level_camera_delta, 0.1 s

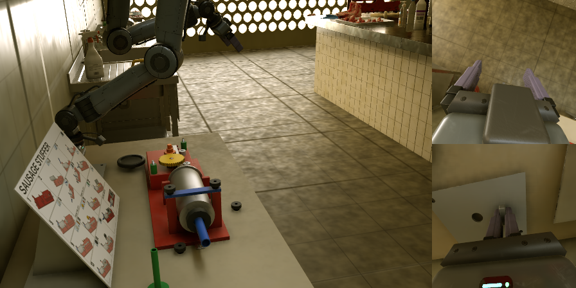R -466 614 1290, 0 100 0, 13 0 -99, 12. L 63 296 1874, 55 77 33, 41 10 -91, 94. Base. Camera 643, -1 37 93, 100 4 0

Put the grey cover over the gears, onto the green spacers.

R505465499500500500488 L500500500 B500500500
